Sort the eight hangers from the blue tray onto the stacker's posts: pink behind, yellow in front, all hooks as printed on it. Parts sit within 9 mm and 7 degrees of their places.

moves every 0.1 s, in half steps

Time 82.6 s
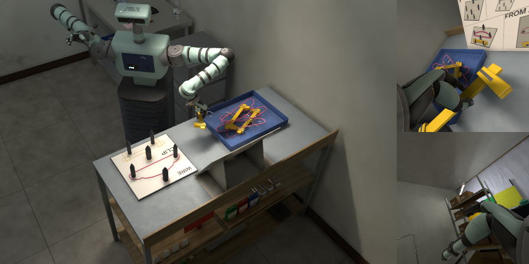C544 R363733642547506412426449457081t513490603i518589604m503590605e309740742 L507843634486599491402485491009t513475604i513446605m505462553e545771682

L394498451504548504500e457506413
L394498453504548504500e450510417
L394498453503548506500
L392498451504548504500
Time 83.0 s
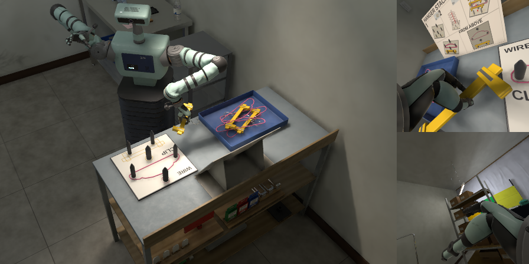C544 R363733642547506412426449457081t513490603i518589604m503590605e309740742 L484843623482598501405482526009t513475604i513446605m505462553e534772663

L392500451504548504500
L392500451504548504500
L392500451504548502500
L390498451504548502500
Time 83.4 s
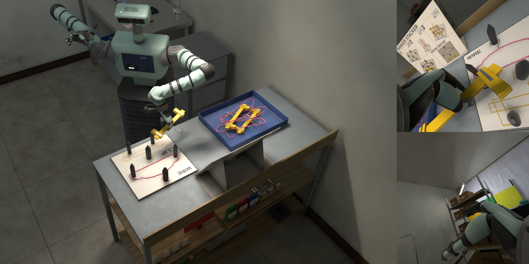C544 R363733642547506412426449457081t513490603i518589604m503590605e309740743 L460844613483598511421480558009t513475604i513446605m505462553e517774649

L392498451506546503500
L398500453504542502500
L406500458502534502500
L417500463502522502500
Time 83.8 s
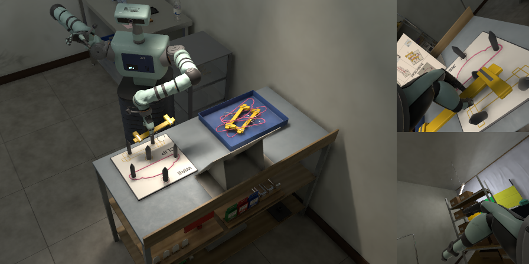C544 R363733642547506412426449457081t513490603i518589604m503590605e309741743 L438844603487597519441477577009t513475604i513446605m505462553e499776640

L429500469500512502500
L439498472
L446498476
L460500482
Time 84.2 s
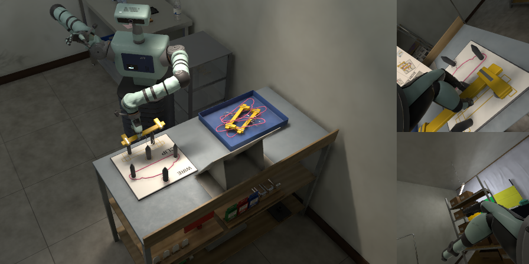C544 R363733642547506412426449457081t513490603i518589604m503590605e309741743 L424844598488597520444477579009t513475604i513446605m505462553e485778637

L475500489
L490498497
L500498500
hold
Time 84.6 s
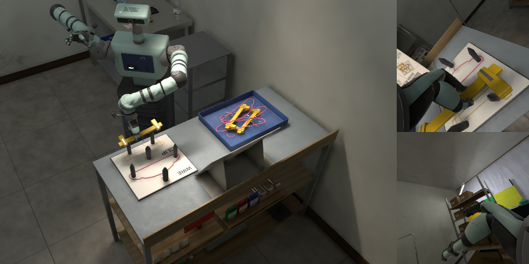C544 R363733642547506412426449457081t513490603i518589604m503590605e308741743 L422844597487597519444477579009t513475604i513446605m505462553e481778636

hold
hold
hold
L504498502
hold
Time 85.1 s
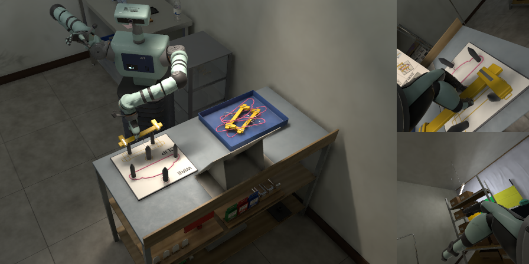C544 R363733642547506412426449457081t513490603i518589604m503590605e308741743 L422845597487597519444477579009t513475604i513446605m505462553e482779636

hold
hold
L504498502494500497500
L504500502488500497500
L504502502482502494500
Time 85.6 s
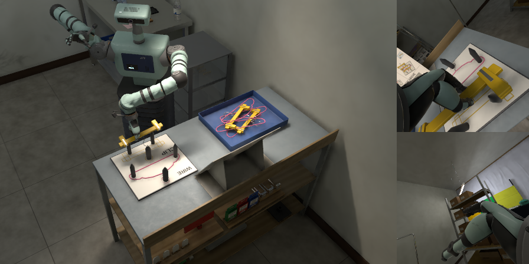C544 R363733642547506412426449457081t513490603i518589604m503590605e308741743 L422845596488598515443481580009t513475604i513446605m505462553e482778636

L504504502477502492500
L502510502477502492500
L502520502481502492500
L502538502488500495500
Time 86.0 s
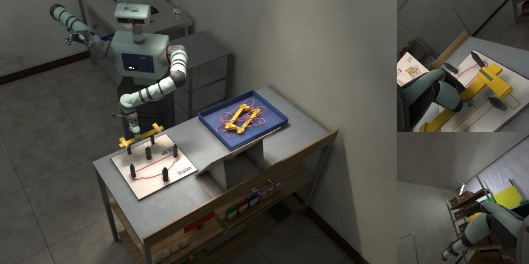C544 R363733642547506412426449457081t513490603i518589604m503590605e308741743 L423848596495600499444498583009t513476604i513446605m505462553e480778636

L502552502e484526496
L502556502
L504558502
L502556502e486532499
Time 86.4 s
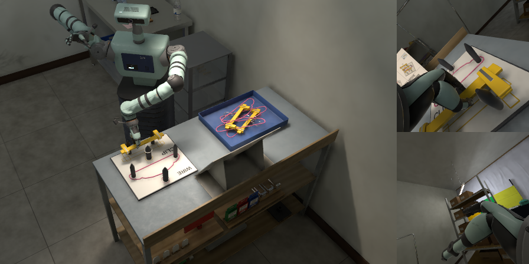C544 R363733642547506412426449457081t513490603i518589604m503590605e308740743 L423861596496600497444500583009t513476604i513446605m505462553e477785636

L502550502e482520500
L502542504
L502532502
L502520500
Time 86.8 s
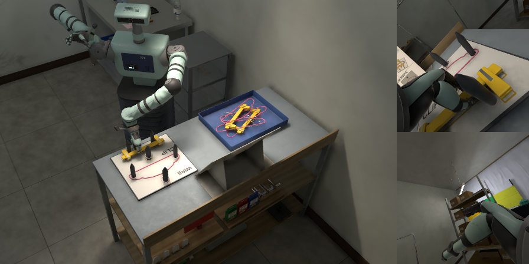C544 R363733642547506412426449457081t513490603i518589604m503590605e308740743 L423872596496600497444500583009t513476604i513446605m505462553e474790636

L502512500
L502504502
hold
hold
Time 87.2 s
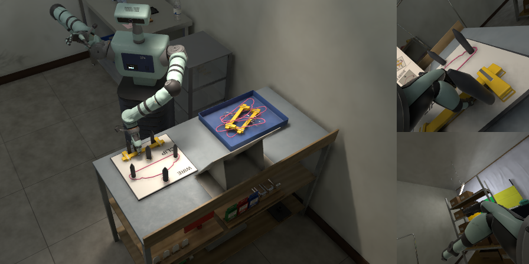C544 R363733642547506412426449457081t513490603i518589604m503590605e308740743 L423874596495600497444500583009t513476604i513446605m505462553e473791636

Lt501483494i503517494
Lt501500500i500501500
Lt500501500i500499500
Lt500501500i500498500
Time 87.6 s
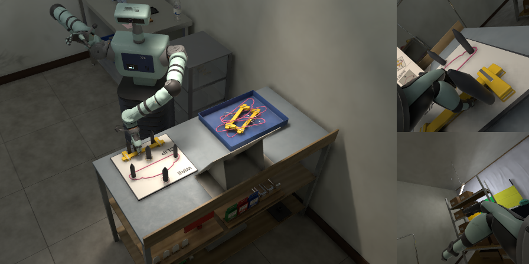C544 R363733642547506412426449457081t513490603i518589604m503590605e308740743 L423874596495600497444500583013t513478605i512444605m505462553e473791636

Lt500501500i500498500
Lt500502500i500498500
Lt500507500i500493500m500501503
Lt500506500i500494500m500501506
L502498502i500497500m500501506
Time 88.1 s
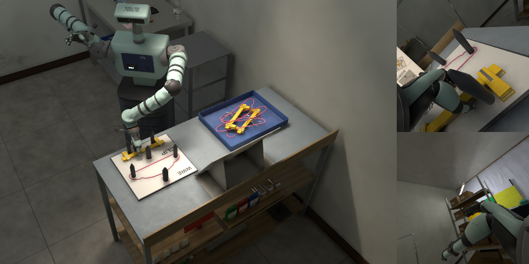C544 R363733642547506412426449457081t513490603i518589604m503590605e308740743 L423874596495600497444500583020t513483605i512438605m505463556e473791636

Lt500501500m500500505
L502488502m500500504
L502474502
L502450502
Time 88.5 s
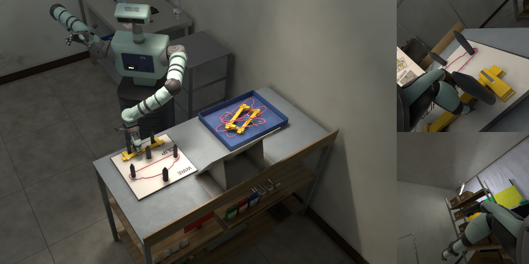C544 R363733642547506412426449457081t513490603i518589604m503590605e308740743 L423871596495600497444500583021t513484605i512437605m505464562e474790636

L502424502
L502408502
L502402502
L502416502
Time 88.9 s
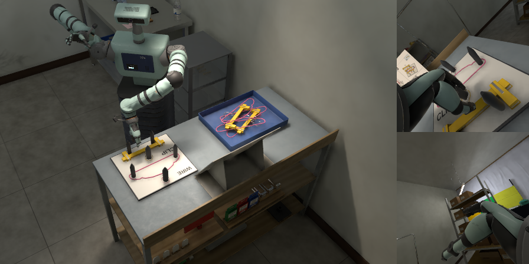C544 R363733642547506412426449457081t513490603i518589604m503590605e308740743 L423853596495600497444500583021t513484605i512437605m505464562e477776637

L502440502
L502464500500500500500
L502484500
hold
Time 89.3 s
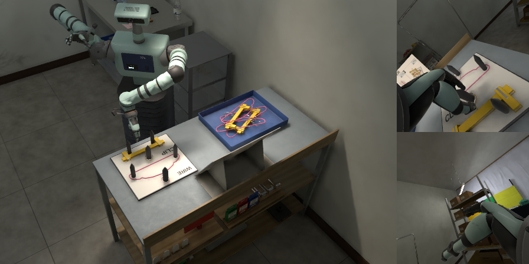C544 R363733642547506412426449457081t513490603i518589604m503590605e309740743 L423844596495600497444500583021t513484605i512437605m505464562e478771638

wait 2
Lt500503501i500496501
Lt500511501i500488501
Lt500519500i500480500
Lt500522498i500479498
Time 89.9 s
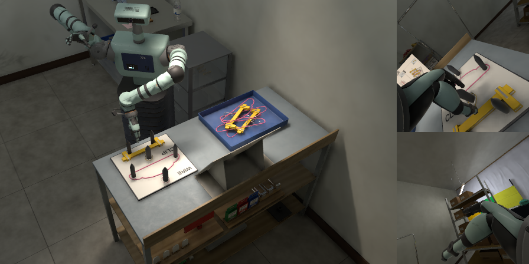C544 R363733642547506412426449457081t513490603i518589604m503590605e308740743 L423845596495600497444500583037t512494606i512425607m505464562e478771638

Lt500517497
hold
hold
hold
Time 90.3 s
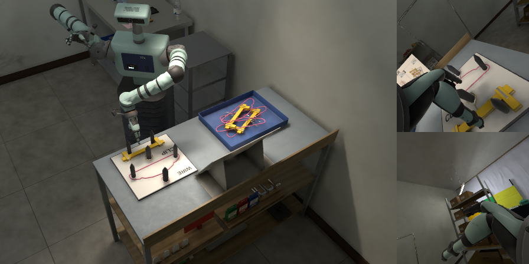C544 R363733642547506412426449457081t513490603i518589604m503590605e308740743 L423845596495600497444500583060t512510603i512413605m505464562e478771638

hold
L519498506t500492501i500504501
L541498508t500489498i500509497e538500502
L571498513502498500500t500485492i500512491e564498507
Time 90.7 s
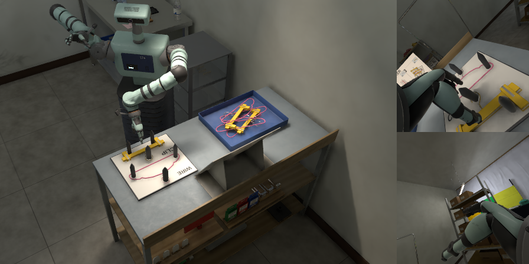C544 R362733642547506412426449457081t513490603i518589604m503590605e308740743 L429845597495600497444500583046t513502603i512422605m505464562e482771638

L597500518t500487487i500509488e583492515
L613500520502498498500t501489489i501508488e594488524
L618500522502496498500t501489494i501510494e599494530
L620500522t501490497i501511497e602494543
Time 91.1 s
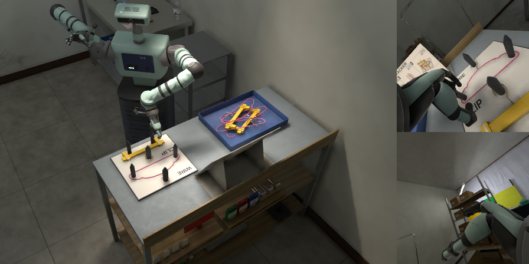C544 R363733642547506412426449457081t513490603i518589604m503590605e308741743 L454845601495600498442499582025t514487591i513435592m505464562e503769643

L620500522504496498500t501488499i501510499
L620502522t501491500i501506500
L620502522502496498500i501505500
L618500522502496500500t500497500i500505500
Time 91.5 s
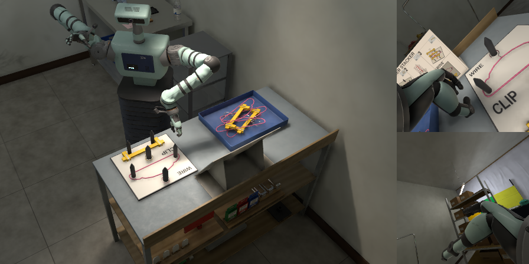C544 R363733642547506412426449457081t513490603i518589604m503590605e308740743 L480846605496600499440498580010t515476591i515443591m505464562e524768656

L618500522504498500500t499505499i500503499
L618500522504498498500t500498498i502509497m500500498
L618500524502496498500t500499500i500501500m500500501
L616502530502496498500m500500501
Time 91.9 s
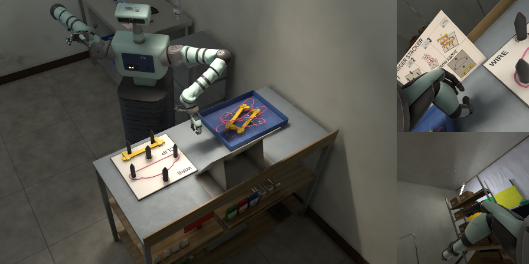C544 R363733642547506412426449457081t513490603i518589604m503590605e308740742 L507847610496600502439496579007t514476590i515449590m505464562e540769674

L611504535t500499499i499500500m500500501
L601506551502496498500t500499500i499498501
L594508566i500499501
L589510577
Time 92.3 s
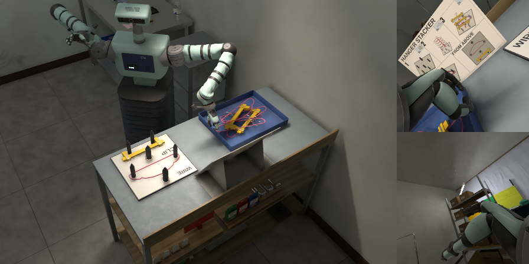C544 R363733642547506412426449457081t513490603i518589604m503590605e308740742 L530849621496600503437496578007t514475590i515447592m505464562e548770694

L586512583502498500500
L584512585e506510601
L584512585502498500500e498510598
L584512583502496500500e491504592
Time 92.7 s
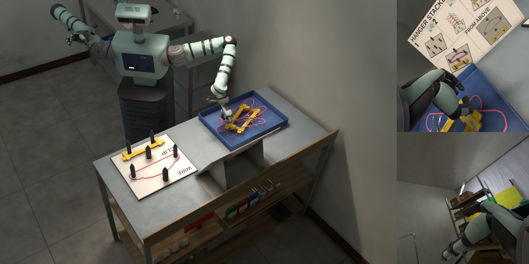C544 R363733642547506412426449457081t513490603i518589604m503590605e309740742 L549853640496600504436494577007t514475590i515446592m505464562e550771718

L584512583e484490575
L584512583502498498500e480472554
L586512585502498498500e480464536
L582514581e482466520
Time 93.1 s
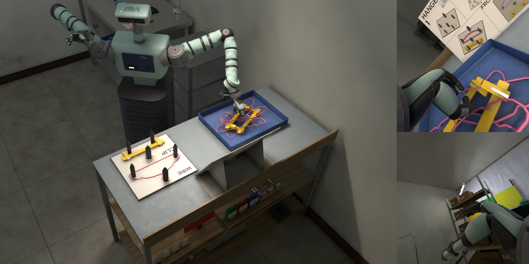C544 R363733642547506412426449457081t513490603i518589604m503590605e309740742 L569856658496600505435494576007t514475590i515446592m505464562e547767731

L577516576502496500500e488468503
L562522561e497484494
L544528543e505506492
L522526524e506514497
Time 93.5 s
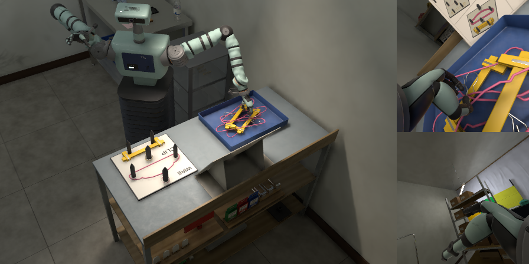C544 R363733642547506412426449457081t513490603i518589604m503590605e309740742 L581862670496600506434493575007t514475590i515446592m505464562e546763731

L505520509500500498500e506516499
hold
L498498500
hold
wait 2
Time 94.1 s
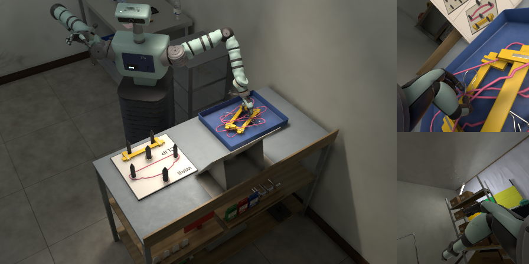C544 R363733642547506412426449457081t513490603i518589604m503590605e309740742 L581864670497600506434493575007t514475590i515446592m505464562e546765730

hold
L498496502
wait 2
L494504501
L492514501500500502500
L492522501
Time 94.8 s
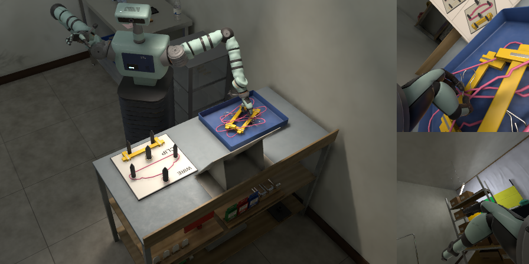C544 R363733642547506412426449457081t513490603i518589604m503590605e309740742 L580866670496600506434493575007t514475590i515446592m505464562e547767730

L494524501500502502500
L496518502
L498512502
hold
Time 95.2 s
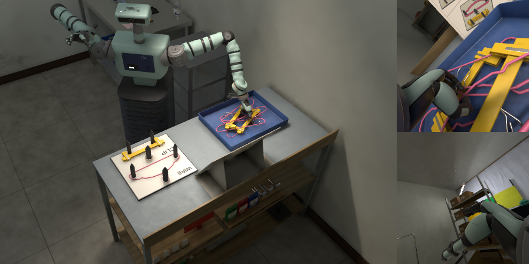C544 R363733642547506412426449457081t513490603i518589604m503590605e309740742 L580871670495600506435492575007t514475590i515446592m505464562e548770730

hold
hold
Lt500496500i500505500
hold
Li500505500
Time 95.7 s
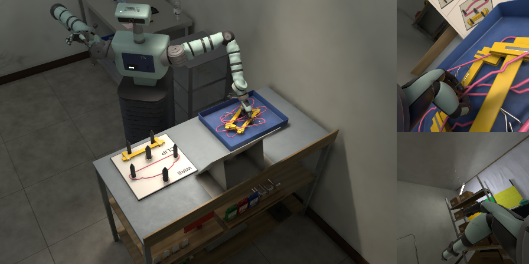C544 R363733642547506412426449457081t513490603i518589604m503590605e309740742 L580871670495600506435492575003t514472590i515450592m505464562e548771730

Lt501498500i501505500
Lt501498500i501505500
Lt500498500i501505499
Lt500497500i500504499
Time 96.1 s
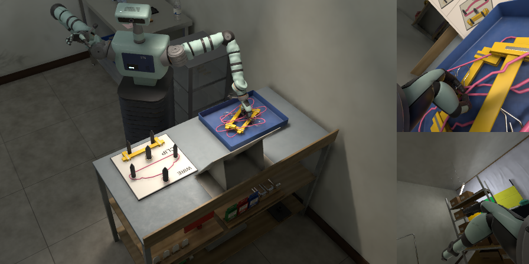C544 R363733642547506412426449457081t513490603i518589604m503590605e309740742 L580871670495600506435492575000t515470590i516455592m505464562e548771730

Lt500500499i500501499
Lt500498498i500503498m500500499
Lt501497498i501503498m500500498
Lm500500497
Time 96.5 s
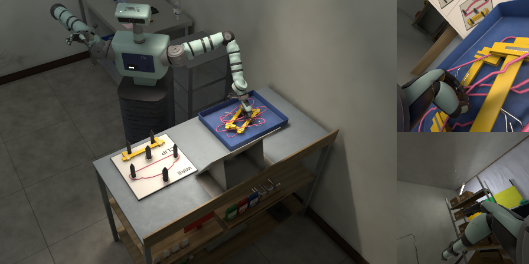C544 R363733642547506412426449457081t513490603i518589604m503590605e309740742 L580871670495600506435492575000t515470590i516456591m506464561e548771730

Lt501496498i501504498m500500497
Lt500495498m500500497
Li500505498m500500497
Lt500494497
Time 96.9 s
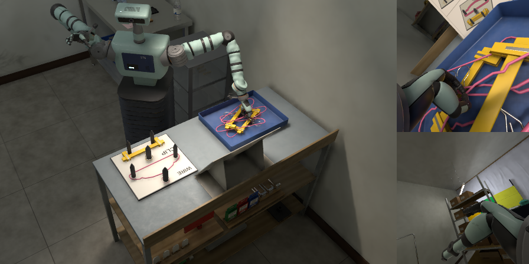C544 R363733642547506412426449457081t513490603i518589604m503590605e309740742 L580871670495600506435492575000t515469590i516457592m506463557e548771730

Li501506497m500500497
hold
hold
L498492502m500499498
L498484502
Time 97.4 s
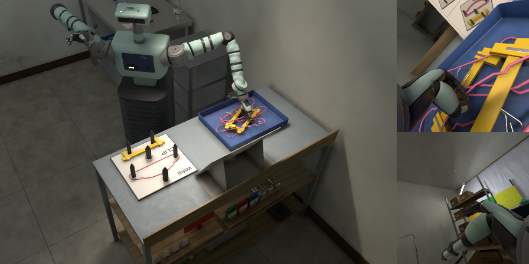C544 R363733642547506412426449457081t513490603i518589604m503590605e309740742 L580871670495600506435492575000t515469590i516457592m506463554e548770730

L500476502
L498466502
L498458500
L498452500
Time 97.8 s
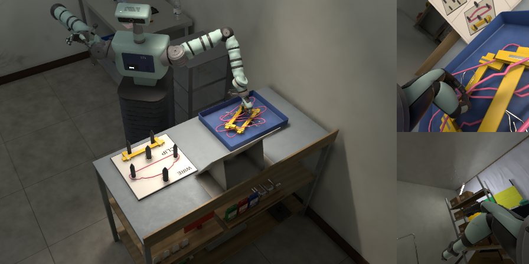C544 R363733642547506412426449457081t513490603i518589604m503590605e309740742 L580863670495600506435492575000t515469590i516457592m506462553e546764730

L498450502
L500456502e483468504
L498466502e488480503
L498478500e492486499
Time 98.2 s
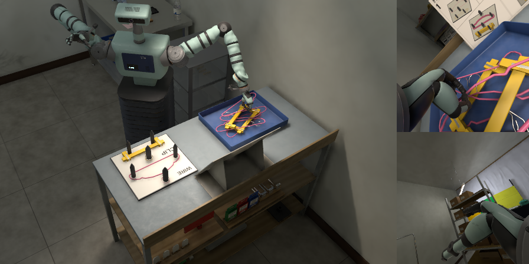C544 R363733642547506412426449457081t513490603i518589604m503590605e309740742 L580855670495600506435492575000t515469590i516457592m506462553e543757730

Le498494498
hold
hold
hold
L491492493
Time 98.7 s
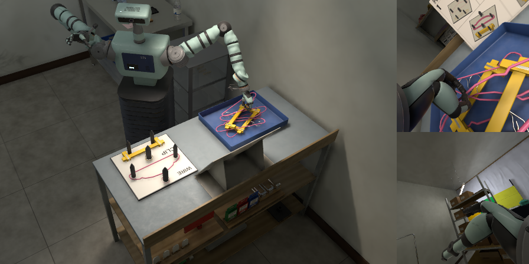C544 R363733642547506412426449457081t513490603i518589604m503590605e309740742 L580855670495600506435492575000t515469590i516457592m506462553e542757730

L482488482
L469482467498502498500
L457478451
L444472434498504498500
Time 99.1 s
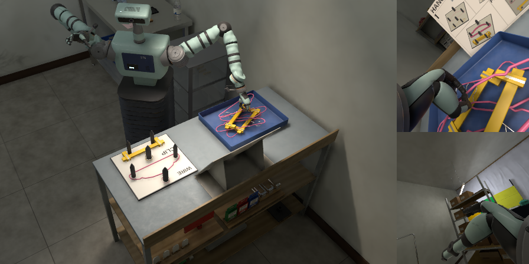C544 R363733642547506412426449457081t513490603i518589604m503590605e309740742 L573852662496600505435494576000t515469590i516457592m506462553e543757730

L435468423498504498500t501493498
L430466420496504498500
L430466418496506498500e516516465
L432466419496506498500e516520457
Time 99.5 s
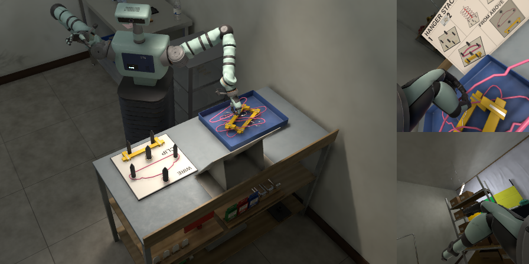C544 R363733642547506412426449457081t513490603i518589604m503590605e309740742 L559845645498600503438496578000t515468590i516457592m506462553e545759724

L432466419e515518447
L430466418498504500500e514520439
L428466418496506498500
L428470422496506498500
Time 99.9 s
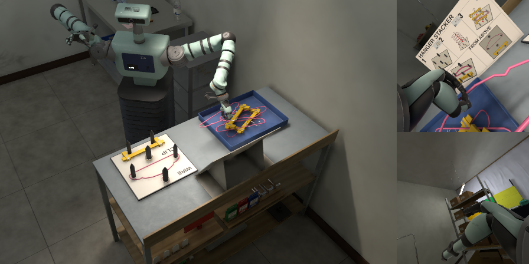C544 R363733642547506412426449457081t513490603i518589604m503590605e309740742 L543839626500600501441499580000t515468591i516457592m506462553e548764710

L425474426496506498500
L421480430496504498500
L414488433496504498500
L410494435496504498500
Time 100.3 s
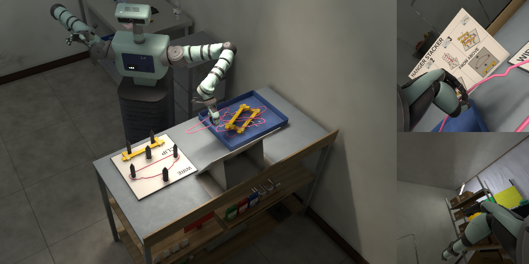C544 R363733642547506412426449457081t513490603i518589604m503590605e309740742 L525835610501600499443501582000t515468591i516457592m506462553e548770692

L410496439496504498500
L408496438496504498500e467524408
L408498438496506500500
L408498438496506500500
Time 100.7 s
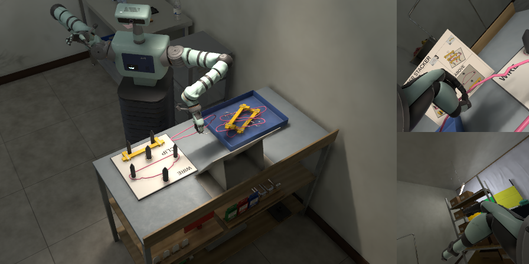C544 R363733642547506412426449457081t513490603i518589604m503590605e309741742 L505835596502600497446503584000t515468591i516457592m506462553e541777672

L408498440496504498500
L408498440496504498500
L408498438496504498500
L410498439496504498500
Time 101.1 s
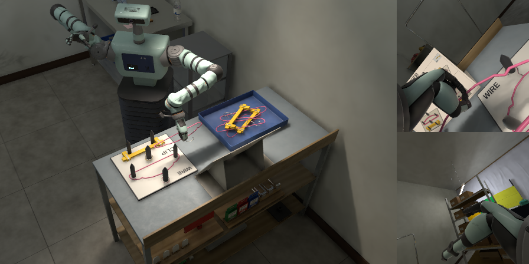C544 R363733642547506412426449457081t513490603i518589604m503590605e309741743 L484835582504600496449506586000t515468591i516457592m506462553e526781654

L414500441496504500500e418504439
L421500446496504500500e417492449
L429498449496504500500e418492457
L439498452
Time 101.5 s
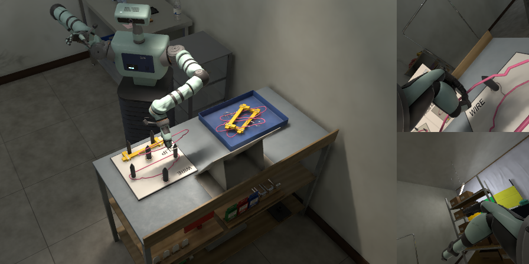C544 R363733642547506412426449457081t513490603i518589604m503590605e309740743 L466836569505600494451507587000t515468591i516457592m506462553e507780642

L448498457
L459500464e436502477
L469498471
L480496480
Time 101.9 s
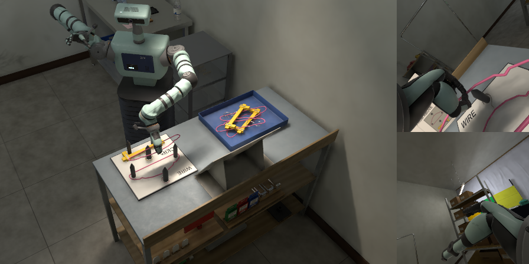C544 R363733642547506412426449457081t513490603i518589604m503590605e309740743 L456836561505600494451507587000t515468591i516457592m506462553e494781638

L489496489
L496498496
hold
hold
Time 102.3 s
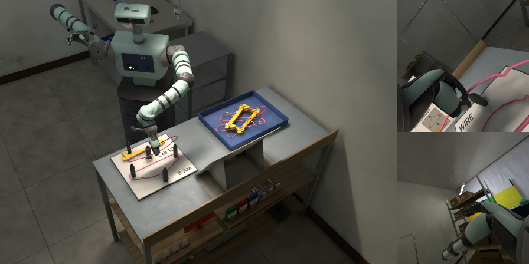C544 R363733642547506412426449457081t513490603i518589604m503590605e308740743 L454836559504600493451508587000t515468591i516457592m506462553e491782637

hold
hold
hold
L504496502
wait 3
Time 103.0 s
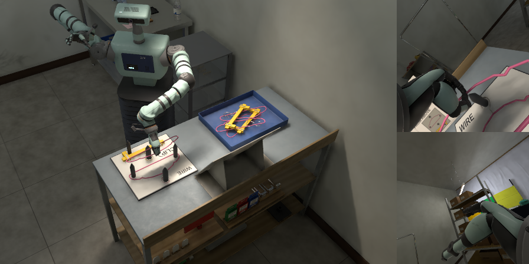C544 R363733642547506412426449457081t513490603i518589604m503590605e308740743 L454836559504600493451508587000t515468591i516457592m506462553e491782637

L499508506500502500500
L499522508498504502500
L499536506
L500550504500502502500
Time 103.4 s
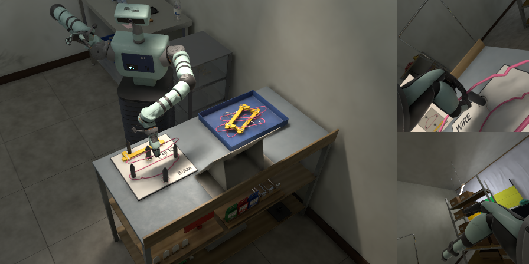C544 R363733642547506412426449457081t513490603i518589604m503590605e308740743 L454841559503600492453508588000t515468591i516457592m506462553e492784637

L502554500
L506554499
L506554497
L507554493e482530498
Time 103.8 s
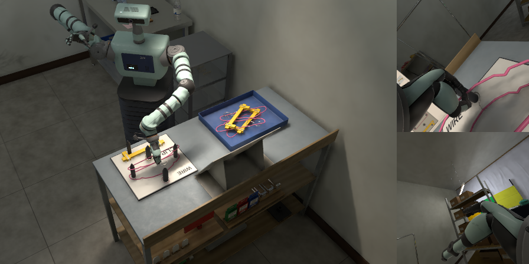C544 R363733642547506412426449457081t513490603i518589604m503590605e308740743 L454854558503600493453508588000t515468591i516457592m506462553e491792637

L507556495
L504558496
L504556500500500502500
L502550502
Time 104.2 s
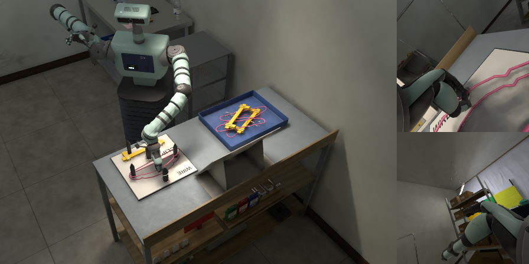C544 R363733642547506412426449457081t513490603i518589604m503590605e308740743 L455866557503600493453507588000t515468591i516457592m506462553e487799637

L500540504502500502500
L501530506
L501520506502500502500
L501514506502500502500
